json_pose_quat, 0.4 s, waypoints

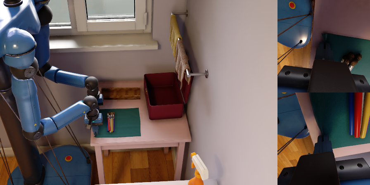R 319 -50 13, 5 1 -100, 100 1 5, 3. L 318 106 13, 5 -1 -100, 100 1 5, 3. Base. Camera 495 -1392 1468, 4 75 -66, 100 -5 0
{"right": {"position": [0.319, -0.050, 0.013], "rotation": [0.017, 0.704, 0.710, 0.021], "gripper": 0.003}, "left": {"position": [0.318, 0.106, 0.013], "rotation": [0.024, 0.705, 0.709, 0.015], "gripper": 0.003}, "base": [0.000, 0.000, 0.000]}

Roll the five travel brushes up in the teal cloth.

{"right": {"position": [0.322, -0.049, 0.027], "rotation": [0.019, 0.704, 0.710, 0.016], "gripper": 0.002}, "left": {"position": [0.321, 0.106, 0.030], "rotation": [0.019, 0.705, 0.709, 0.013], "gripper": 0.000}}
